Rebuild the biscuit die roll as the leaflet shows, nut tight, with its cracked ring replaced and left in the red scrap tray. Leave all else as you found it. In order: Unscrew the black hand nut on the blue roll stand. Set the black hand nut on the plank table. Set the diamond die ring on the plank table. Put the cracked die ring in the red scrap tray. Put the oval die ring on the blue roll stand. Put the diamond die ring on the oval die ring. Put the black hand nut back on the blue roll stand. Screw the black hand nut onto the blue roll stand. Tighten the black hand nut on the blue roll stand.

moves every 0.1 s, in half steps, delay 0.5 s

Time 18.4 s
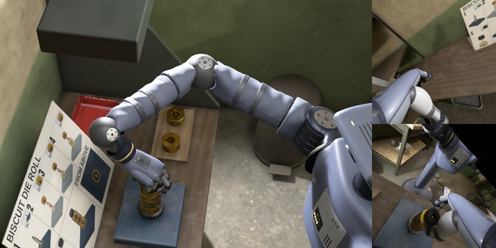C552 R488839462500600500593500464044t515517624i524576625m506577626r490543556l478542551e521793519 L519813343500600500597500524096t515512623i521394624m504394625r487393622l472396602e593801296

R500498500498604499500l501499503
R500500500500598500500r500500502e550482536
R501500498499590502500
R501498498499584502500r500501501l500500501
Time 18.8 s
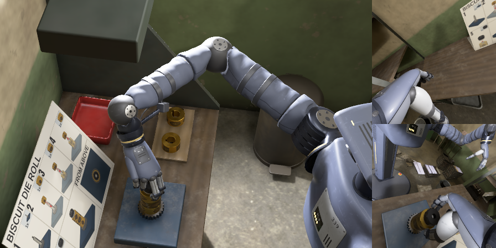C552 R488839462500600501541501409054t515512625i524582625m506581626r490542561l478541555e532793536 L519813343500600500597500523096t515512623i521394624m504394625r487393622l472396602e593800296

R503498499498582499500
R502500501500582500500e496490494
R500500500500588500500e477496482
R498500499500594500500
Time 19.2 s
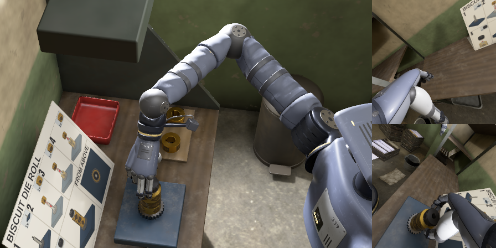C552 R488839462500600501468501405053t515513625i524581625m506581625r490540565l479539559e543791546 L519813343500600500597500523096t515512623i521394624m504394625r487393622l472396602e593801296

R498500499500600500500
R499500497502606501500e444448426
R499500497502608501500
R498498499502608501500e445450403
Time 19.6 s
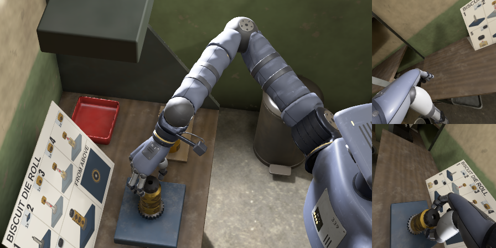C552 R488839462500600500419500441053t515513625i523581625m507581625r490540566l478539560e546788547 L519813343500600500597500523096t515512623i521394624m504394625r487393622l472396602e593801296

R500500500501610498500
R502500501501610498500
R503500499501604498500e468474412
R501500498502594496500e480468420
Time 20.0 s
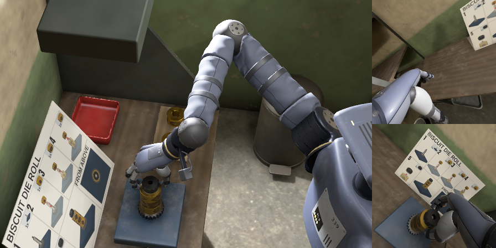C552 R488839462500600499400500509053t515513625i523581625m507581625r490541566l478539560e537782537 L519813343500600500597500523096t515512623i521394624m504394625r487393622l472396602e593800296

R500498500503570499500e490474441
R500500500501534498500
R502500501
hold
